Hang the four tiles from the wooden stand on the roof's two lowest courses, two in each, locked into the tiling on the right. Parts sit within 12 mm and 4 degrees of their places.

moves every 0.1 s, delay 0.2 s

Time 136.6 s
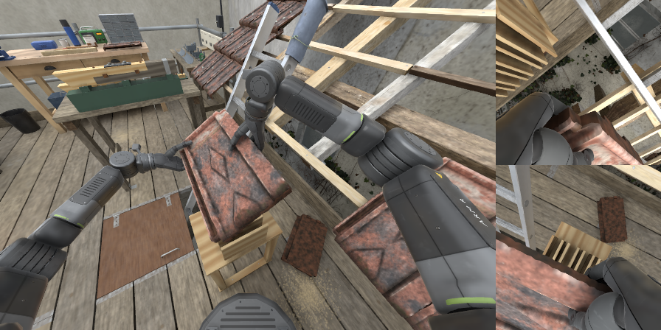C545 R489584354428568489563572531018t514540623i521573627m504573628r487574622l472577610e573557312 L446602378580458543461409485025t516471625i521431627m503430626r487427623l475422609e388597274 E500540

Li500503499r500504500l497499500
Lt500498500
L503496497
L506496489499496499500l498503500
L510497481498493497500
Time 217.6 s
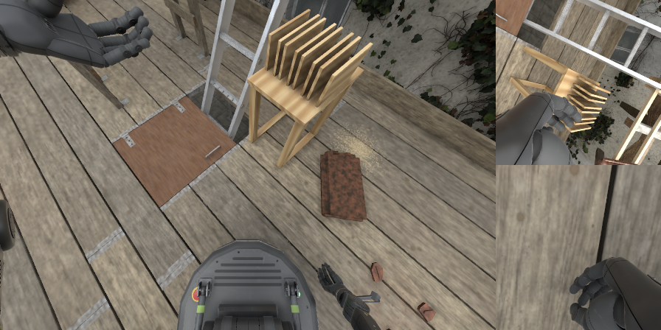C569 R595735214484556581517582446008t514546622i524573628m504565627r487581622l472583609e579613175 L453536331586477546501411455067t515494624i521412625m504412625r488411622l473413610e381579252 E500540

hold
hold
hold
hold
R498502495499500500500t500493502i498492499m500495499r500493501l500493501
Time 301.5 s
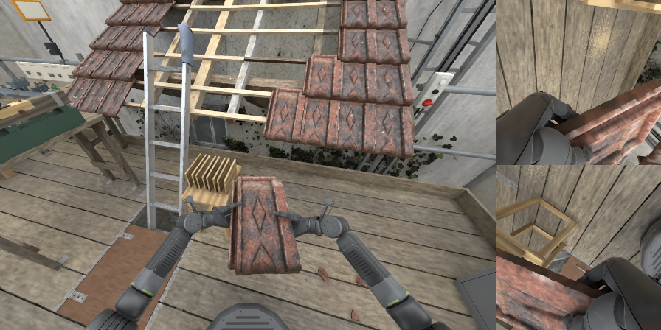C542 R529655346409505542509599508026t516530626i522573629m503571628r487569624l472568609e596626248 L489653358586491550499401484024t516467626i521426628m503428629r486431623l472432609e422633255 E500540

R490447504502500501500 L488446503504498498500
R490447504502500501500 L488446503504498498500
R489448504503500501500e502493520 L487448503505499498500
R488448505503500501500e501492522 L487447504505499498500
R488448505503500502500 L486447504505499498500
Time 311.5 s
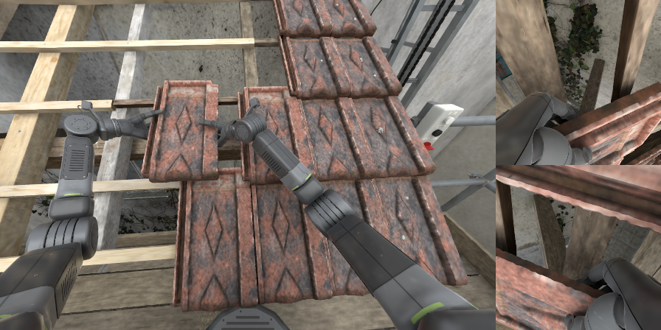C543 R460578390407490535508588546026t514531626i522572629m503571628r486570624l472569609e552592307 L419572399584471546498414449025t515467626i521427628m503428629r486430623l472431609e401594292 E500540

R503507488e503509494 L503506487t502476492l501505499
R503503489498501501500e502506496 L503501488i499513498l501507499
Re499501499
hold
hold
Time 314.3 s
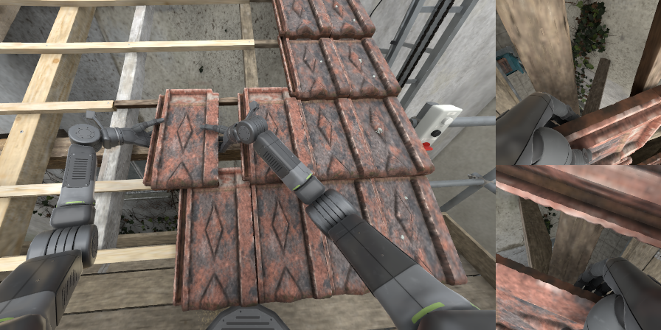C542 R462584390405502532515590541050t515514624i521579625m504579625r487580622l473582609e552590309 L419578397583471547497413451025t514468626i521428628m503429629r486430623l472432609e400598290 E500540

R511492504496496483500e495457511
R515490500497500483500e498461508
R519487497498504483500t501501500e500466506
R520484495498506484500e498471504
R518479490499506487500e500476503 L508495500
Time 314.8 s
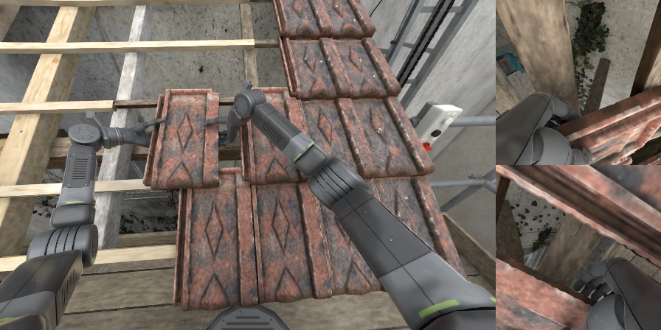C542 R467582393408532523539585536050t514514624i521579625m504579625r487580622l473582609e551571315 L419578397583471547497413451025t514468626i521428628m503429629r486430623l472432609e400598290 E500540

R515472484499504491500 L520496501
R515467478500502494500 L531497502499501498500
R517464472 L540497503
R522463469 L548497503
R525463466 L551497503
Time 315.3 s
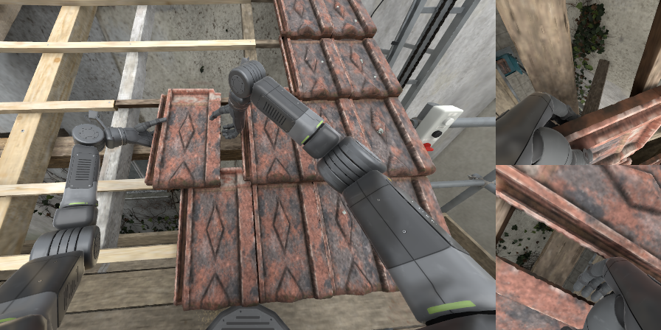C542 R476572388419551529558575530050t515515624i521579625m504579625r487580622l473582609e555559317 L423578397583471548498413451024t515469626i521429628m504430628r486431622l473433609e403599290 E500540

R522471471501497498500 L550499502
R517487481504492493500 L546499502
R513500489506489489500 L541499502
R513505491507488488500e510492499 L534498501
R513504490508487488500e514487498 L528498500
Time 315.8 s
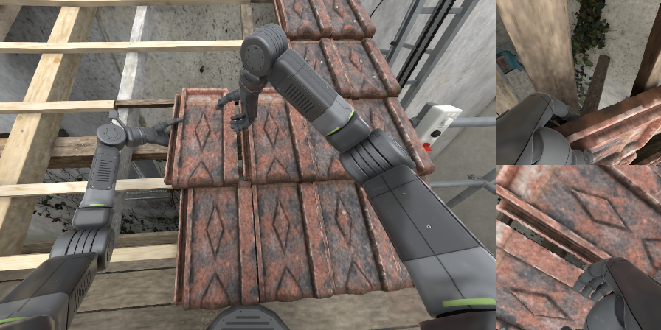C542 R485557374421554527561571534050t515515624i521579625m504579625r487580622l473582609e565555317 L438578399583471547497413451024t515471627i521431628m504431628r486433622l473434609e408603292 E500540

R514504490508487487500e515486497 L529498500
R513503492506490490500 L528497500
hold
hold
hold
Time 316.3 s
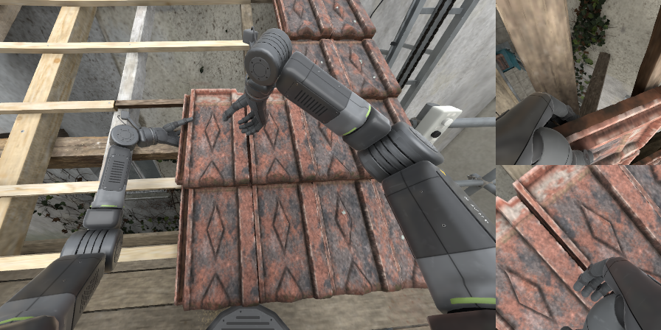C542 R491561370429568519565552555050t515515624i521579625m504579625r487580622l473582609e573551316 L446579399583471547497413451024t515471627i521431628m504431628r486433622l474434609e411605292 E500540

hold
hold
hold
R503498497
R504498496
R504498496
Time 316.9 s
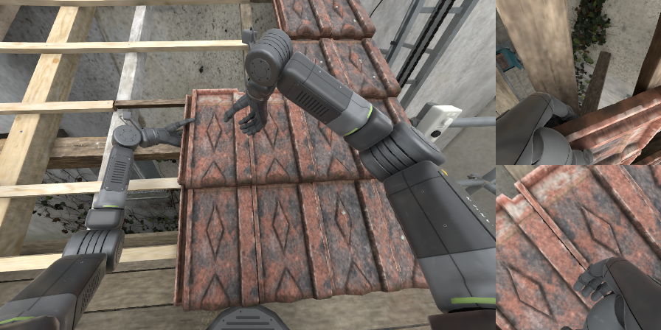C542 R491561369430568519565551556050t515515624i521579625m504579625r487580622l473582609e573551315 L447579399583471547497413451024t515470627i521430628m504431628r486432622l473434609e411605292 E500540

L511495498
hold
hold
R507501495503495495500 L506499499t500486497i500505499m500506499r501505499l500499500
R511503491506490490500 L501499501499501500500t501500500i500501500m500501500r500501500l500500501
R514504489508487487500 L497500502498500501500t500501500i500499500m500499500r500499500l500499500
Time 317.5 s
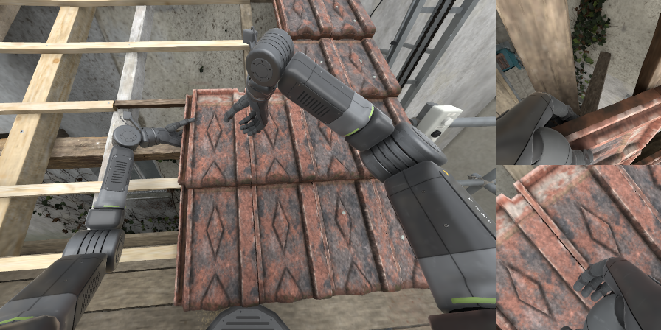C542 R491561369430568519565551556050t515515624i521579625m504579625r487580622l473582609e573551315 L447579399583471547497413451024t515470627i521430628m504431628r486432622l473434609e411605292 E500540

R513504490507487487500 L494501503t500501500i500499500m500499500r500499500l500499500
R511505492507487487500 L494502503t500502499i500498499m500498499r500498500l500498499
R510505492508488488500 L493503501t501503499i500498499m500498499r500498500l500498500
R510505490508488488500 L483502498499500501500t501507498i500496498m500495498r501493499l500492500
R512505490507488488500 L470499495t501510498i500495498m500492498r501490499l500488500
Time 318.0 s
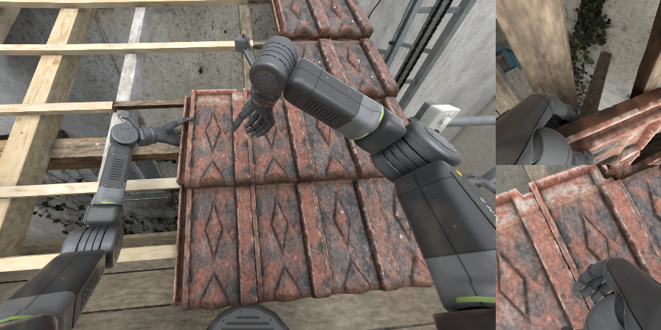C542 R496564365442580514560531574050t515515624i521579625m504579625r487580622l473582609e577550315 L444579401583471547497412452029t514473627i521428628m504429628r486430623l473431609e410603294 E500540

R512504490507487487500 L462496492t500513498i500493498m500489498r501489499l500486500
R512505490507487487500e513495495 L462492489t500513499i500490499m500486499r501486500l500485499
R511504490508487488500e515494494 L467483479t500512500i500489500m500487500r501485500l500487498
R512505490508488488500e514495494 L474474467t500507500m500493500r500491500l500494498
R512505489507488487500e512499495 L481469458m500499500r500498499
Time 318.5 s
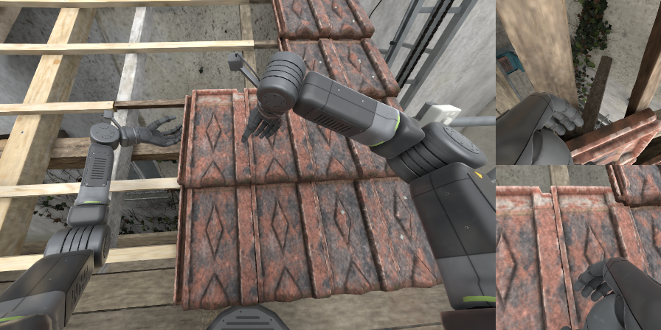C542 R502568361458590514546508589050t515515624i521579625m504579625r487580622l473582609e584549312 L429578399583472548498412453055t515488624i521419625m504415625r487415622l473413609e404600292 E500540

R512505489507488487500e511499495 L485468455t500501500m500503500r500502500l500501500
R512506490507487488500 L488470452m500503500r500504500l499500500
R511505491507488489500 L490473451r500504500
R508502494505493493500 L490474450
R504500497502498497500 L491476452
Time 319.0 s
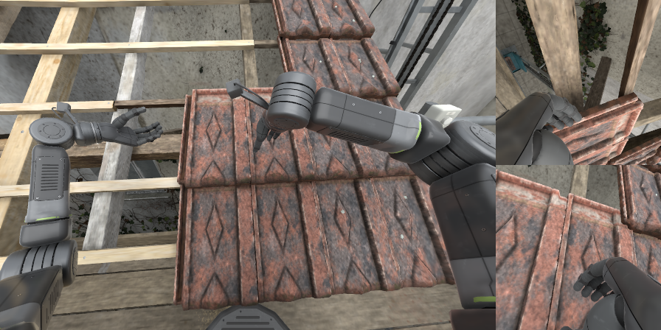C542 R509571356475595519524487596050t515515624i521579625m504579625r487580622l473582609e591547309 L418564379583472548498412453068t515495624i521412626m504411626r487409622l473412609e392601281 E500540

L495485469
L499494487
hold
hold
hold
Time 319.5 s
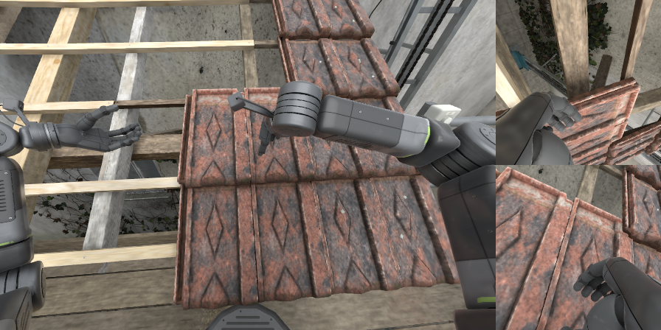C542 R511572355480596521517482597050t515515624i521579625m504579625r487580622l473582609e593547309 L414555361583472548498412453068t515495624i521412626m504411626r487411622l473412610e385601271 E500540

hold
hold
R501499499 L502498498
R501499500 L502498497
hold
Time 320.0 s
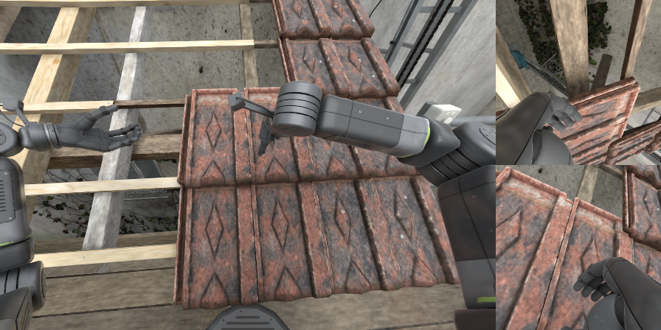C542 R510572355480596521517482597050t515515624i521579625m504579625r487580622l473582609e593547308 L414555361583472548498412453068t515495624i521412626m504411626r487411622l473412610e385601271 E500540

hold
L501498499
hold
hold
hold
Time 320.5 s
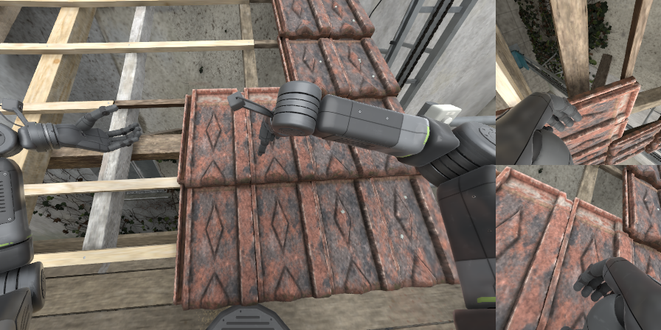C542 R510572355480596521517482597050t515515624i521579625m504579625r487580622l473582609e593547308 L415555361583472548498412453068t515495624i521412626m504411626r487411622l473412610e385601270 E500540

hold
hold
hold
hold
hold
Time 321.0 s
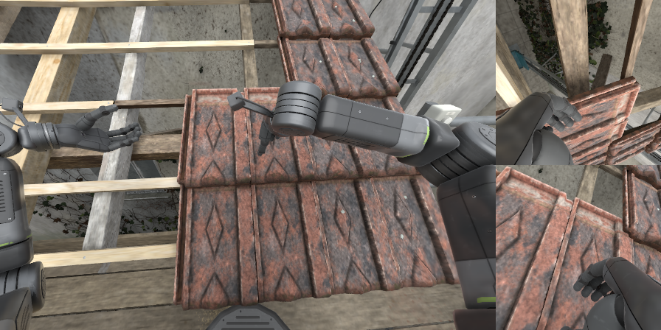C542 R510572355480596521517482597050t515515624i521579625m504579625r487580622l473582609e593547308 L415555361583472548498412453068t515495624i521412626m504411626r487411622l473412610e385601270 E500540

done
